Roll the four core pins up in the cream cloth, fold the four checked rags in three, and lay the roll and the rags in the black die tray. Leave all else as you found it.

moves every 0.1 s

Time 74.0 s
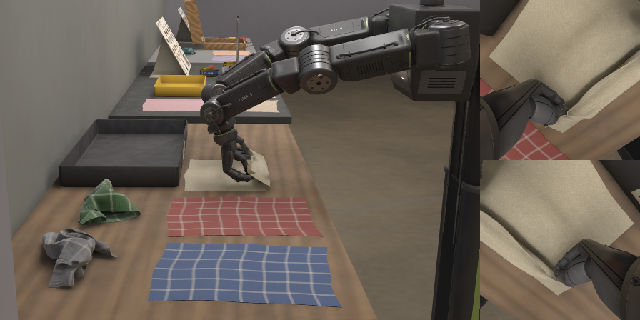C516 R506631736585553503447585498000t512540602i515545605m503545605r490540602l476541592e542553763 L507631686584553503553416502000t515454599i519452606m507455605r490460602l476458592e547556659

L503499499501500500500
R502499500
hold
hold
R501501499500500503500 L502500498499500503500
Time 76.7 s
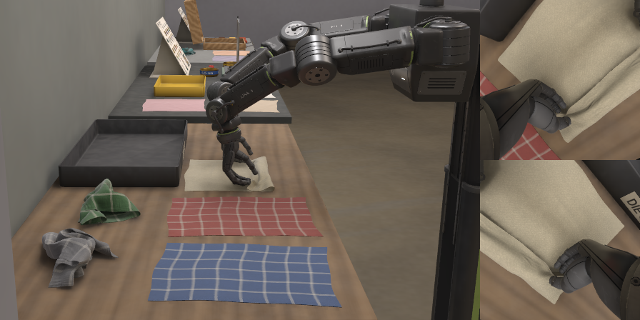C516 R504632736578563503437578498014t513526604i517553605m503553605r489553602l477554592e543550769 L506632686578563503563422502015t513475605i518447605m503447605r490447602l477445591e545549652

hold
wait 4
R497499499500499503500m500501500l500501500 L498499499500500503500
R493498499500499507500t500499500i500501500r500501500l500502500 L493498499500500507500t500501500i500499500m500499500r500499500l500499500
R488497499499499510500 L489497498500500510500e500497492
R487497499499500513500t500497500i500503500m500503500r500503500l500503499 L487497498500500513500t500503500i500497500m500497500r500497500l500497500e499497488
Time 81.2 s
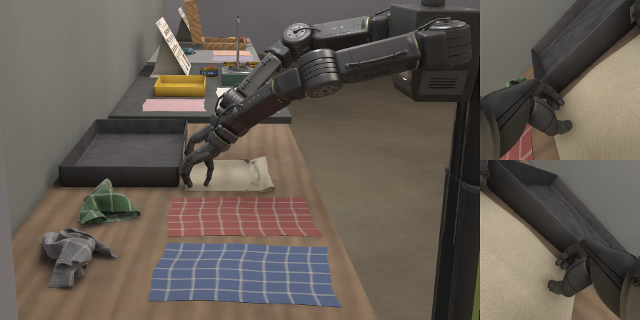C516 R470637735498600500400498497029t513519604i518560605m503561605r489561602l477562591e545552775 L471637684498600500600502504029t512481604i517439605m503440605r490439602l477438591e546556643

R502504500t501512498i500494499m500496499l500495500 L502503500t502479494i500510498m500505498
R502503500t502520495i500490498m500495499r500496500l500496500 Lt504465485i500518495m500509497r500504500l500504500
R502503500t502520494i500489497m500494498r500497500l500497500 L502502499t506460477i499522491m501513495r500503500l500503500
R503502500t501515495i499491498m500494499r500496500l500496500 L503502499t504473483i499517493m501511497r500504500l500504500
R505501500i500494499m500495500r500496500l500496500 L504501499t504482489i500516493m500508498r500505500l500505500
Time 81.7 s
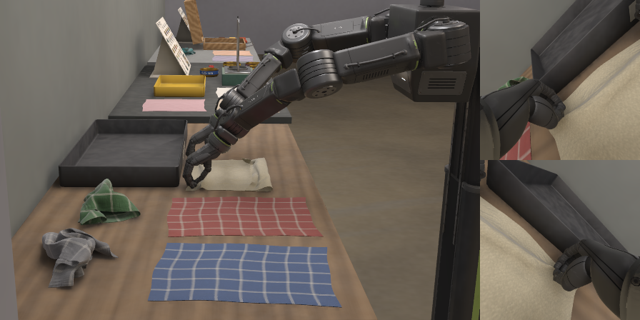C516 R470638735498600500400498497000t514538599i518550603m503553603r489554602l477556592e545552775 L472638685498600500600502504000t513454596i516451603m504452601r490446602l477444591e546556642

R505501500i500495499r500496500l500496500 L504501499t504483489r500505500l500505500
R501499499t501506498i500493498m500497500r500496500l500496500 L501499500t499520508i500497502m499495503r500499500l500499500
Rm500497500 Lt499511508i496493503m500496503r500503500l500503500
Rt501507498i499492498r500497500l500497500 Lt501499501i497499501m500501500r500503500l500504500
Rt501508497m500497500 Lt505482488i498511494m501507497l500504500
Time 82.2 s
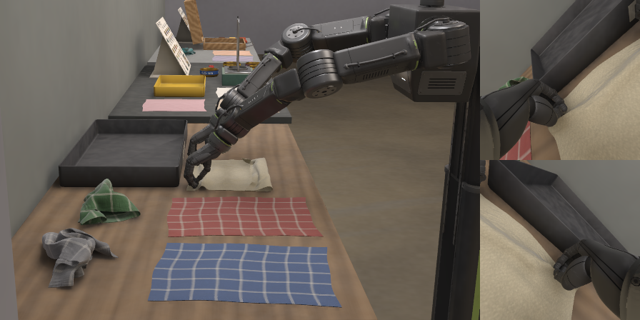C516 R471637735498600500400498497000t514539600i518549604m503548603r489548602l477550592e545552775 L472638685498600500600502504000t512451596i518455602m503453603r490451602l477450592e546556642

Ri499491498r500498500l500498500 Li498512494m501508497l500502500
Rt501506498i500493498r500498500l500498500 Lt500524508i500492503m500495502r500495500l500495500
Rt500502500i500495499r500497500l500498500 Lt500526510
Rt500499501i500496499m500500501l500498500 Li501490504
Rt500497502i500497500 Li500492503m500492503
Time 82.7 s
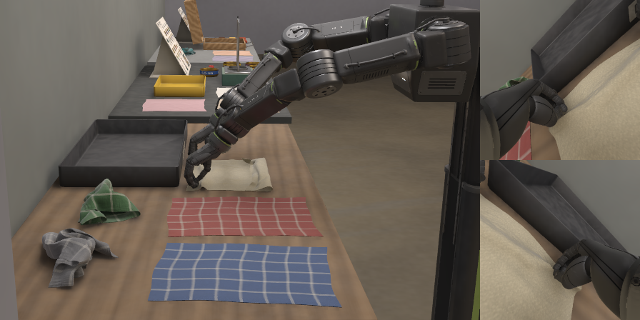C516 R470637735498600500400498496000t513538601i517548605m503547604r489545602l476547592e545552775 L472637685498600500600502504000t512452596i518455603m503453603r490448602l477447592e546556642

Rt500496502i500498500m500501501l500498500 Lm500492503
Rt500496502r500499500 Lt501521508i500492502m501491503
Rt500497501 Li500491503m501490503
Rt500497501r500498500 Li500490503m501490503
R504496501i500501500l501499500 L504496499i500492502m501489503
R507491501500500501500 L507490499500500501500i500491502e500499490
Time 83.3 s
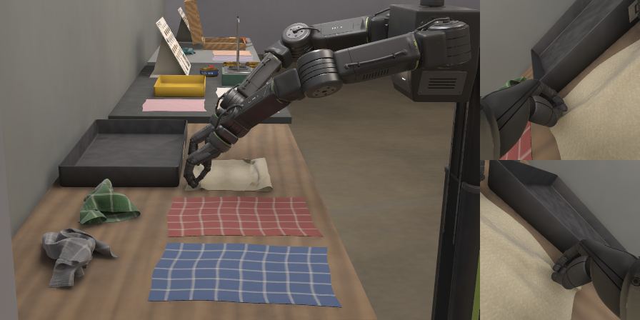C516 R471637735498600500400498496001t513533604i517547605m503547605r489543602l477545592e545552775 L472637685498600500600502504000t512459600i518452605m504448605r490447602l477446592e546556642

R510484501 L510484499i499493502m500492503e501496483
R513480500500500502500t500499500 L512479500i499499500m499501500e501491482
R516477500t500496501i500502501m500502501r500504500l499502500 L516476500500500502500i500502500m499506499e500486482
R518476500500500502500t500495501i500504501m500504501r501508500l500507500 L518475500500500502500e500483483
R520475501500500502500m500504500l500507500 L521476500500500502500m500504499e501483482
